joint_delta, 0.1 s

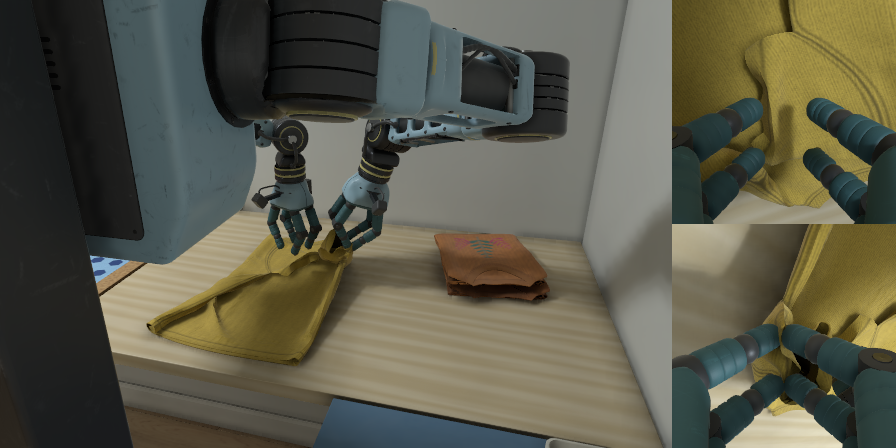R joints 74 45 -95 89 -85 61 102, 499 -143 87, -1 35 -94, -47 83 31, 0, tips 19 -9 128, 19 6 127, -19 7 128, -19 -8 128. L joints 73 0 -95 55 -102 75 120, 518 -24 57, 1 0 -100, 46 89 1, 26, tips 19 21 131, 19 -21 131, -19 -21 131, -19 21 131. Torso joints 755. Base. Camera -325 -361 465, 89 26 -38, 27 -96 -2

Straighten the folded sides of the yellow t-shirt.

R500500500500500500501500t500524485i500467475m500465473r500534474 L516545504578501517534501t500500500i500500500m500500500r500501500 B500500500
